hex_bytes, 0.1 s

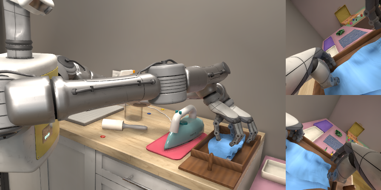R 331 380 869, 2 100 -1, 82 -2 -57, 38, tips 14 23 134, 24 78 136, 6 77 135, -11 78 131. L 452 437 1011, 12 99 -7, -85 14 51, 38, tips 14 -24 134, 24 -78 135, 6 -78 135, -11 -78 131. Base. Camera 471, 1 25 97, 100 -5 0

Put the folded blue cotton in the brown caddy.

800800800800800800A1B8008008008008008008008008008008008007F982C7FF800800800A21800800800800800800800800800800800800800800800
